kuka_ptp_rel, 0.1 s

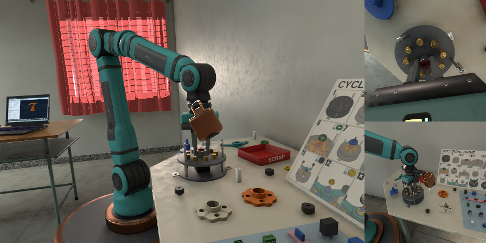R joints 34 -14 128 0 66 54, 410 -233 67, 0 0 -100, 100 4 0, 26. Camera 491 -923 282, -19 97 -17, 98 18 -6

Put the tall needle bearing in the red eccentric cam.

PTP_REL {A1 0.05, A2 0.03, A3 -0.04, A4 -0.03, A5 0.04, A6 -0.04}
GRIP(40.7)
